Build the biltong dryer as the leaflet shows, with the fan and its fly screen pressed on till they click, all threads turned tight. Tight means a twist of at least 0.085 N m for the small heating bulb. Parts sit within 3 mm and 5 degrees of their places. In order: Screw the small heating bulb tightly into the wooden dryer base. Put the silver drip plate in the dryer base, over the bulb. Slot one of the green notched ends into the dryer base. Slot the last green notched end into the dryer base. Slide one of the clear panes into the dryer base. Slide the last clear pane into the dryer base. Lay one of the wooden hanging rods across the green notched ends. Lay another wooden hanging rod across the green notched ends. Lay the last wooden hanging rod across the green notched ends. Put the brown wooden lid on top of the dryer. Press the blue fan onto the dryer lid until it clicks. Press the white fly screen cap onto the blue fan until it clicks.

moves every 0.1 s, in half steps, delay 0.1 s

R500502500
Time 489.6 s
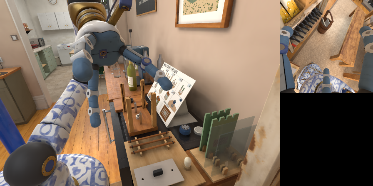C526 R492525299534558426409501460142t500418647i571541647m429541647e442549392

B500503500
B499509500
B498518500
B497527500
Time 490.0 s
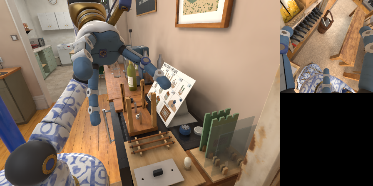C526 R491525301534558426409501460142t500418647i571541647m429541647e441549393

B496533501
B495537501
B495539501
B496539500
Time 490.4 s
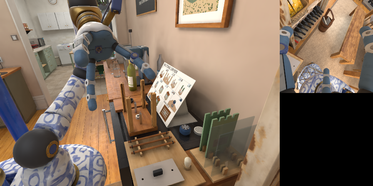C526 R485525315534558426409501459142t500418647i571541647m429541647e436549406

B496536500
B496531500
B497524501
B498516501
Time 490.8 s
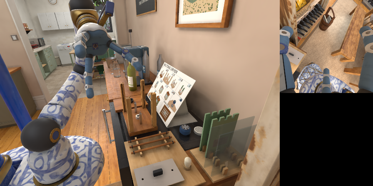C526 R480525329534558426409501459142t500418647i571541647m429541647e430549421

hold
hold
hold
hold
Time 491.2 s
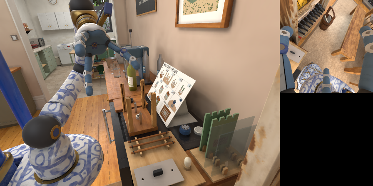C526 R479525331534558426409501459142t500418647i571541647m429541647e428549425

hold
hold
hold
R507500500501496498500
R525496496499486495500
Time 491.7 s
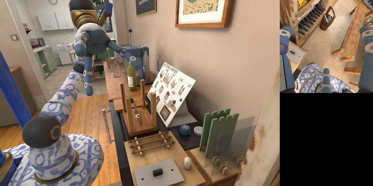C526 R479525332534558426409501459142t500418647i571541647m429541647e428549425

R550488494498470487500
R574476497499456478500
R592462501499448467500e448438474
R604452505499444455500e440430465
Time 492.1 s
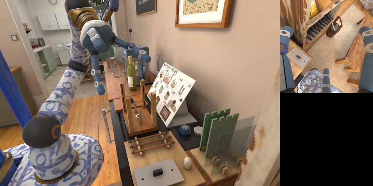C526 R490522331553554434419509442142t500418647i571541647m429541647e422543422

R604442508502448445500e430420450
R592438498509460438500e427414434
R578448481517474436500e429412419
R562480458526494444500e439416406
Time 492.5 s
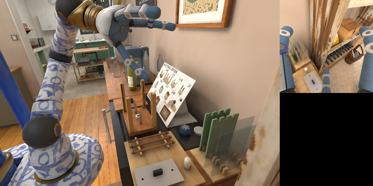C526 R512509333588528461453535419142t500418647i571541647m429541647e409526412

R548526438536512459500e454422396
R536580431544526480500e471430392
R524636440547534502500e487440395
R509676461545534522500e500450401
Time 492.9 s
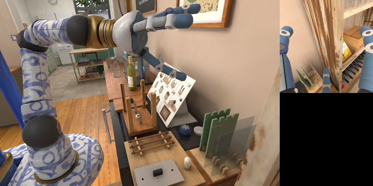C526 R524512321591511459463566434142t500418647i571541647m429541647e399510391

R491696488542530539500e510456404
R472696512538524550500e516464410
R462668529531516550500e520474423
R464632534523510544500e519482439
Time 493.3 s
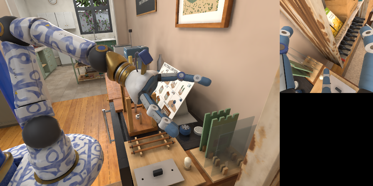C526 R522547317576540449438570464142t500418647i571541647m429541647e402501374

R469590528516506532500e515488458
R484546516509502517500
R494516506503500506500
hold
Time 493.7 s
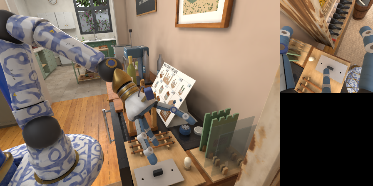C526 R514572323558566452419554478142t500418647i571541647m429541647e405499366

hold
hold
hold
R502504501
hold
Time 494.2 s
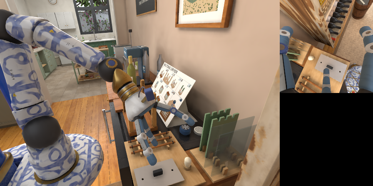C526 R514572323557567452418553478142t500418647i571541647m429541647e405499365

R503504499
hold
hold
hold
R503506502505502499500t500504500i496498500m504498500
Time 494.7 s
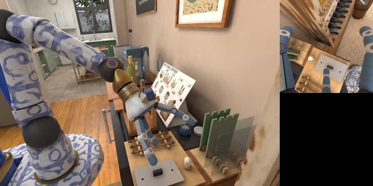C526 R514573323557567452418553478142t500418647i571541647m429541647e405499365

R509508505512502500500t500510500i491495500m509495500
R512510507514504499500t500512500i490494500m510494500
R514512508515504497500t500510500i491495500m509495500
R516512509517504498500t500507500i491495500m509495500
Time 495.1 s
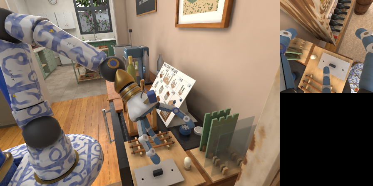C526 R515574324556570456418555483128t500428647i562536647m438536647e407498362

R516514512519506499500t500505500i491495500m509495500
R516516512522506499500t500505500i491495500m509495500
R518520513522506499500t500506500i491495500m509495500
R518522513521506501500t500507500i491494500m509494500
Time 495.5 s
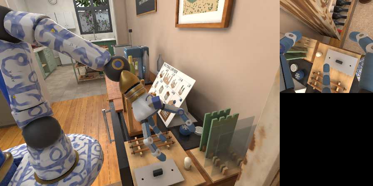C526 R518576327555575464418557495106t500436647i552530647m448530647e410497358

R520522514522508502500t500508500i490494500m510494500
R519524516522508502500t500508500i490494500m510494500
R519524516521508503500t500508500i490494500m510494500
R519528516520508505500t500508500i489494500m511494500
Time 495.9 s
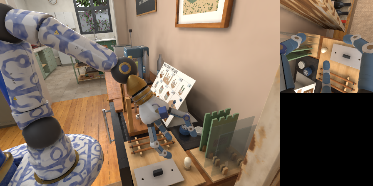C526 R522581330553581473418556509082t500446647i540523647m460523647e416497352

R520530517519508504500t500509500i490494500m510494500
R520530517520508505500t500512500i495497500m505497500
R521532519520508505500t500512500i496498500m504498500
R521536519520510505500t500506499i498499499m502499499
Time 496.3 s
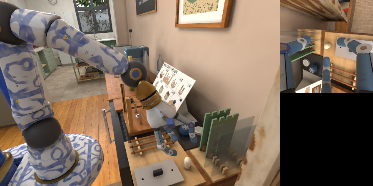C526 R526586334548586483417551522057t500457647i529517647m471517647e424497345

R522538522518510506500t500510497i485491494m515491494
R521540524517510507500t500503500i499500500m501500500
R519540523517510507500t500507499i493496498m507496498
R518544525515510506500t500500501i507504502m493504502
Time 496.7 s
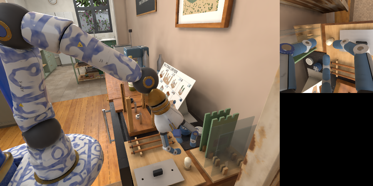C526 R531594339543590491417543535037t500468645i521512644m479512644e433500339

R516544524512510507500
R516536521510508506500
R514528515509508505500
R512522512507506504500
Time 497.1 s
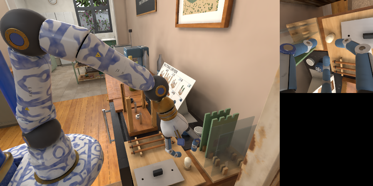C526 R534603344537593497417535545046t500469646i527515646m473515646e443503335

R508516510507506504500
R504510505
hold
hold
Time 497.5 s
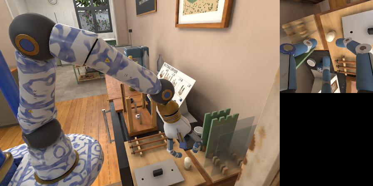C526 R536606346534594499418530550047t500468646i527516646m473516646e447505333

hold
hold
R504510500499500509500t500501500i499500500m501500500
R509518501502500517500t500503499i496498499m504498499
R512526503501500526500t500502500i499499500m501499500e549532476
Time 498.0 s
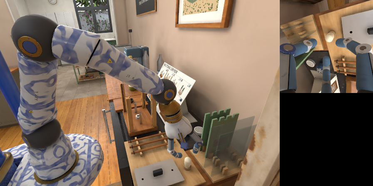C526 R536607346530595499417527550046t500469646i527516646m473516646e448506333

R514528504501500531500i499499500m501499500e560540477
R514530504501500531500t500504499i495497499m505497499
R512532503500500528500t500503501i497498501m503498501
R508534502499500521500t500504501i497498501m503498501
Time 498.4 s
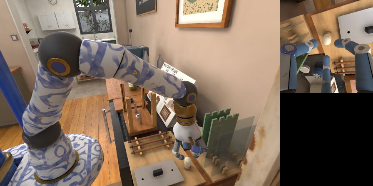C526 R539612347509600500414508550038t500472646i523513646m477513646e461515329

R506540501501500514500t500503501i497499501m503499501
R503540499t500505500i496498500m504498500
R500538500t500506500i495497500m505497500
R499524502t500506500i496497500m504497500
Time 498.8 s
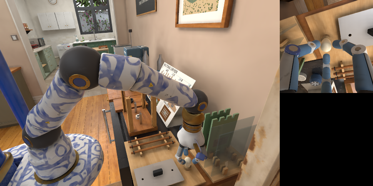C526 R540620347500600500413500550030t500477647i520512647m480512647e469522328

Rt500505500i496497500m504497500
Rt500506500i495497500m505497500
Rt500502499i497499499m503499499
Rt500505497i493496496m507496496
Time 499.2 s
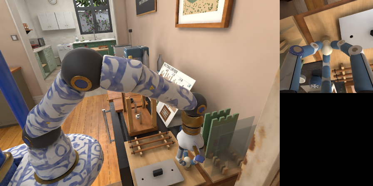C526 R540622347500600500413500550022t500482648i517510648m483510648e470523328

Rt500508495i489494494m511494494
Rt500509496i489493494m511493494
Rt500509496
R500500500
R500490500
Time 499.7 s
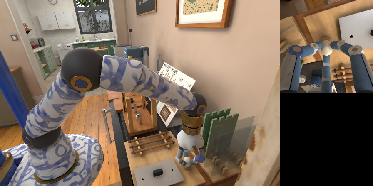C526 R540622347500600500413500550020t500482646i516509646m484509646e470523328

R500476500
R495462504
R487454511500496500500
R471452529500488500500
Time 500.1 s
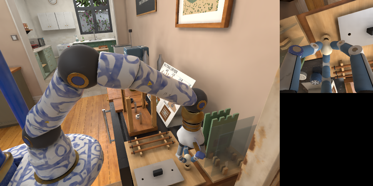C526 R539617348500600500413500550020t500482646i516509646m484509646e468521328

R452452546500482500500
R440448558501478498500
R436446565501476498500
R432446569500476500500
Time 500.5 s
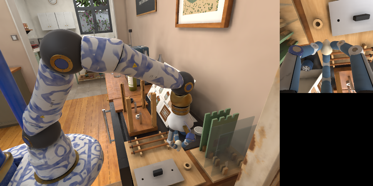C526 R530606356502600500408502539020t500482646i516509646m484509646e459512332

R432448572500476500500
R431450573500474500500
R433454574502472501500
R436458581501472503500
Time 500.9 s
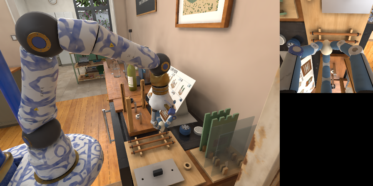C526 R515594371503600500402503521020t500482646i516509646m484509646e445504339

R440460586499474502500
R447456587498474503500
R454452587500474504500
R462462592500474504500
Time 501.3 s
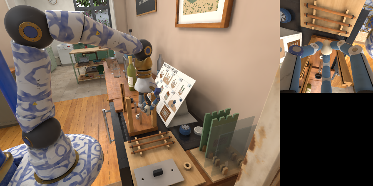C526 R502584389502600499400502501020t500482646i516509646m484509646e437500346

R466480598500472504500
R471512597501468503500
R476542595502468501500
R482562587502470501500
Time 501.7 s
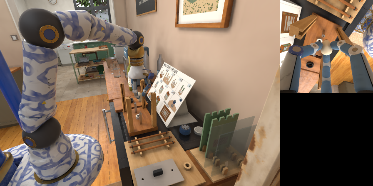C526 R495580409500600499402500479020t500482646i516509646m484509646e443502350

R485570577502472501500
R488568560503476499500
R493562540503484499500
R496566519
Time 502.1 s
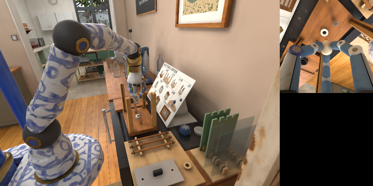C526 R491593426500600499409499459020t500482646i516509646m484509646e456509357

R500574504
R500570500
R500554500
R501532498
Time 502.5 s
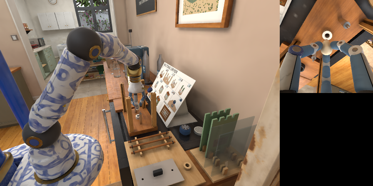C526 R490608429500600500410500457020t500482646i516509646m484509646e462513360

hold
hold
hold
hold
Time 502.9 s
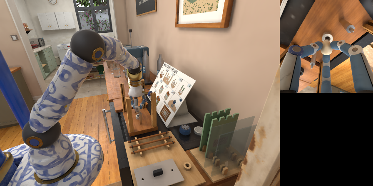C526 R491612428500600500410500457020t500482646i516509646m484509646e463515361

R498512496
R497522494
R500524496
R501520498
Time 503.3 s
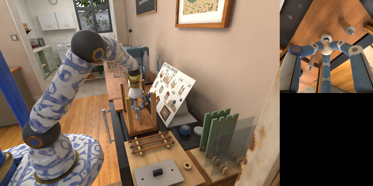C526 R490614428500600500410500457020t500482646i516509646m484509646e463515361

R499512502
R497506501500504500500
R498506499500530500500i490493494m510495495
R498504499500560500500
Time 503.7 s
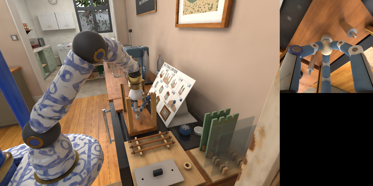C526 R490616428500600500408500460020t500482646i516508646m484509646e464515361

R498504499499584502500
R498506499499598502500
R498504499499606502500
R498504499499606502500
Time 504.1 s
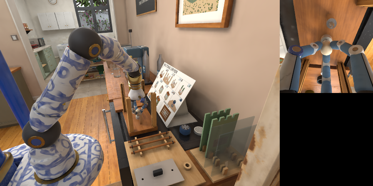C526 R490616428500600500403500523020t500482646i516508646m485509646e460513364

R498504499500606500500
R497504501500606500500
R497504501501604503500
R497504501501604503500
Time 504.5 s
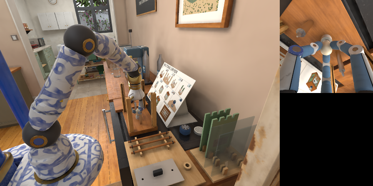C526 R490616428500600500448500586020t500482646i516508646m485509646e455511369

R497504501500606500500i489495495
R497504501500606500500
R497504501501606503500
R497504501501606503500
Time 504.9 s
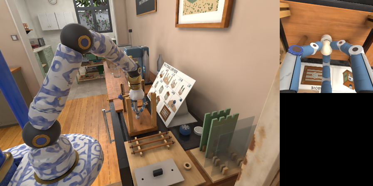C526 R490616428501600500514500599020t500482646i516508646m484509646e451510372

R497504501500606500500
R497504501500606500500
R499504502500606500500
R499504502502604501500
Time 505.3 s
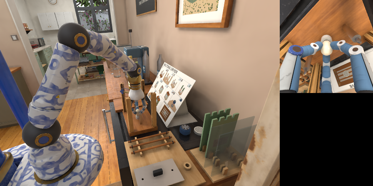C526 R490616427500600500586500551020t500483646i516509646m484509646e448509376

R499504502502606501500
R499504502500604500500
R499504502500604500500
R499504502502604501500
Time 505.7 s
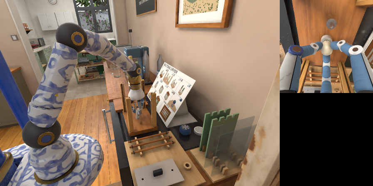C526 R490616428500600500597500475020t500483646i516509646m484509646e444509379

R500504500502604501500
R500504500500606500500i490493495m510492495e489500507
R500504500500604500500
R500504500500602500500
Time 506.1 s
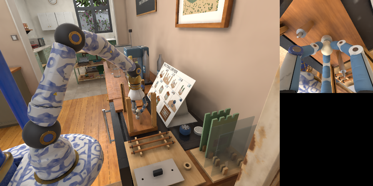C526 R490616428500600500550500414020t500483646i516509646m485509646e442509382

R498504499500592500500
R498504499500574500500
R500504500500544500500
Ri488495495m508493496
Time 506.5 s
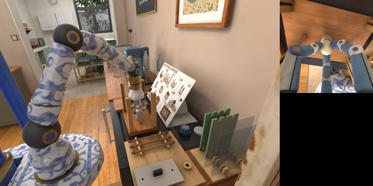C526 R490616428500600500491500400020t500482646i517508646m485509646e439510384

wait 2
R498502499t500504499i494497498m504497498
R499502497t500499500i500499500m501500500
Ri501500500m499501500
R501502498500498500500t500499500i501501500m499501500
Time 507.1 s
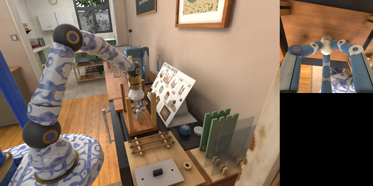C526 R490616427500600500488500401022t500481647i517509647m484509646e439510384

R501496498500486500500t500499500i502501500m498501500
R499492497500472500500t500498500i502502500m498502500
R499494497500452500500t500498499
R501500498500434500500t500498499
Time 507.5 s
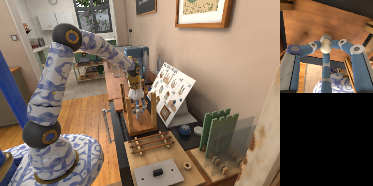C526 R490615427500600500498500400026t500479647i519510647m482510646e439509383

R502502501500416500500t500499500
R500502500500404500500m499500500
R500502500500398500500
R500502500500396500500m499500500
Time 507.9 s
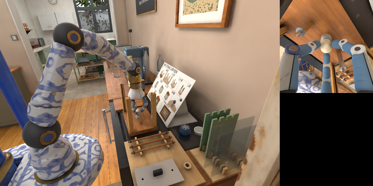C526 R490615427500600500563500422029t500477647i520511647m481511646e441509381

R500502500500398500500t500499500i500501500m499500500
R500502500500398500500
R500502500500398500500
R500502500498396499500
